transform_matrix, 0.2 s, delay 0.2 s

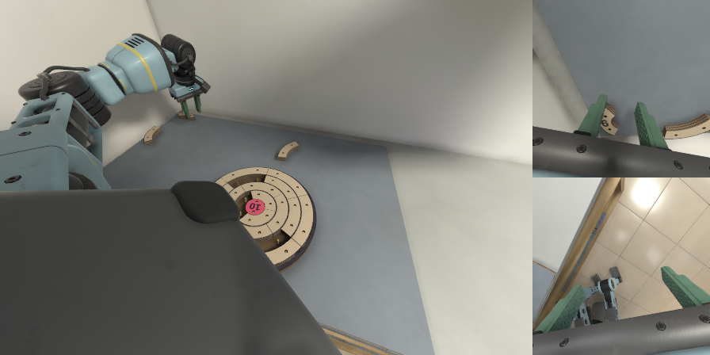R 376 -328 181, 0 0 -100, -17 -99 0, 110. L 387 765 77, -1 22 -97, -98 -18 -3, 41. Base. Head 52 47. Camera 204 63 409, 42 54 -73, 79 -62 0
right matrix: 0.986 -0.168 0.002 0.376 -0.168 -0.986 0.002 -0.328 0.002 -0.002 -1.000 0.181; gripper: 0.110
left matrix: 0.181 -0.984 -0.006 0.387 -0.958 -0.177 0.224 0.765 -0.222 -0.035 -0.974 0.077; gripper: 0.041
base: 0.000 0.000 0.000
head: 0.908 0.819

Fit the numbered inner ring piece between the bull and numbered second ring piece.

left matrix: 0.183 -0.983 -0.006 0.391 -0.948 -0.178 0.263 0.837 -0.260 -0.042 -0.965 0.072
